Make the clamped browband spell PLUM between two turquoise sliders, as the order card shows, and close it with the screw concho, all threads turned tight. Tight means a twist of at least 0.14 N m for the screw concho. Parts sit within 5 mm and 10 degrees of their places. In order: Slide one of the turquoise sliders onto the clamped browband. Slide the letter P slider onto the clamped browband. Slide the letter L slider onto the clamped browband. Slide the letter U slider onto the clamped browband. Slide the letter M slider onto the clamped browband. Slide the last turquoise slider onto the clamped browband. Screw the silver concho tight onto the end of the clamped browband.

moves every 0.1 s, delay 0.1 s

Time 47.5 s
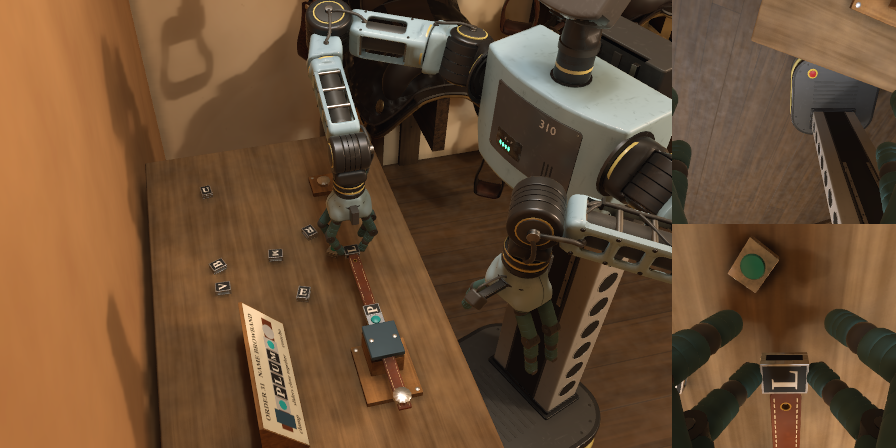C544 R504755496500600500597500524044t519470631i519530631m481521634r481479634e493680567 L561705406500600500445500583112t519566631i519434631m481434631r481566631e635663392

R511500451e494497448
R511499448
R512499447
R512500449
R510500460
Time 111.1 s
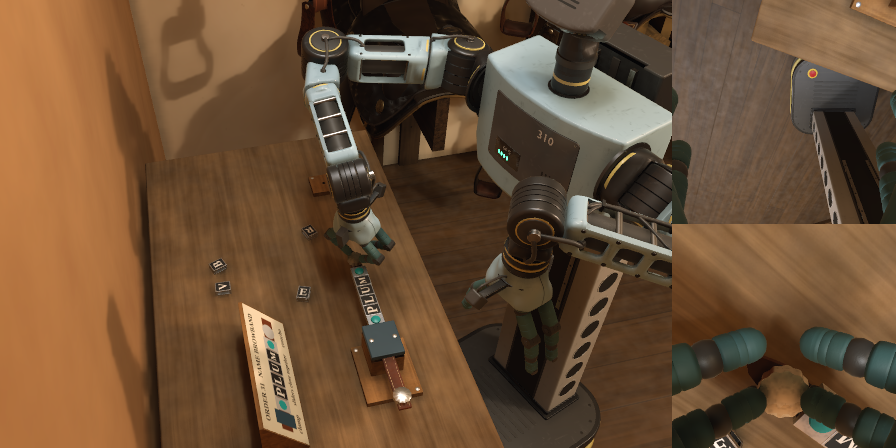C544 R511757489514598513567500426014t519484609i519515609m481516610r481482610e492687557 L561705406500600500445500583112t519566631i519434631m481434631r481566631e634667393

R503500497500526499500r500509495
hold
Rr500510494
R501501501500500499500m500491494
hold
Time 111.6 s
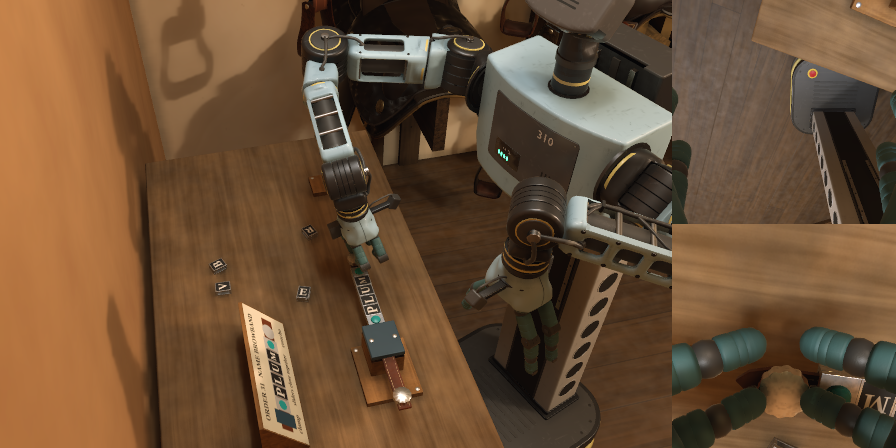C544 R512757488518598508540500408014t519484609i519515609m481516610r481483610e492688558 L561705406500600500445500583112t519566631i519434631m481434631r481566631e634667393

Rr500511494
R501500501500499500500t500495500i500506500m500497495r500505495
R501498501500497500500m500498494r500504494
R500497503500484500500m500499495
R498495506500463500500t500498500r500503496
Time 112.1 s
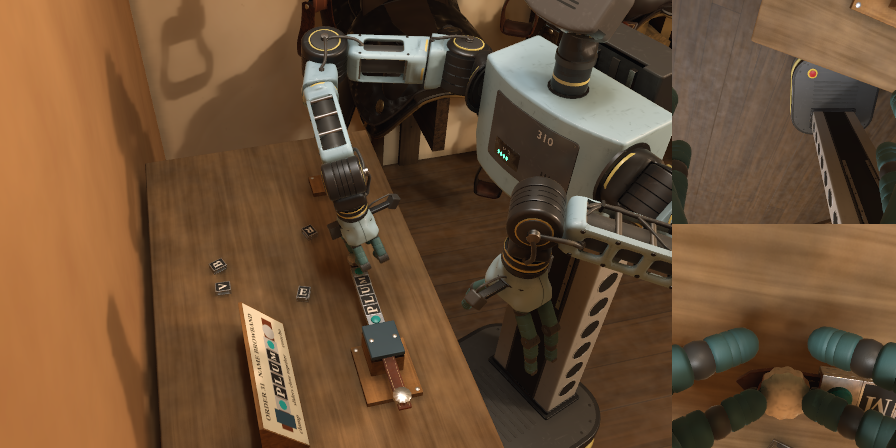C544 R512756488518598509545500411024t519480609i519520609m481517607r481483607e492688558 L560705406500600500445500583112t519566631i519434631m481434631r481566631e634667393

R495495507500444500500m500501500r500501498
R493497508500435500500m500504503r500495503
R491499507500432500500m500505504r500494504
R490500505500431500500e500495491
R489500503500430500500
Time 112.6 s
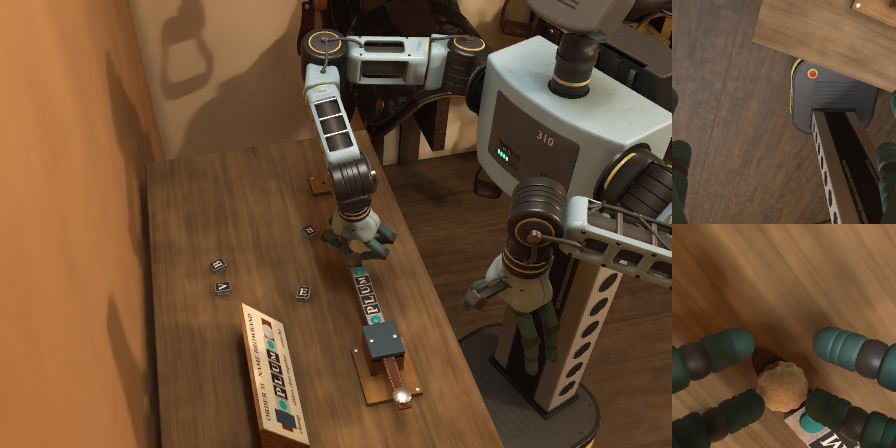C544 R509755491506598519596500471026t519479609i519521609m481519608r481481608e492687555 L561705406500600500445500583112t519566631i519434631m481434631r481566631e634667393

R489500500500430501500
R489499498500430501500
R490499496500430501500
R492499494500431500500
R493500492500431500500e501495506
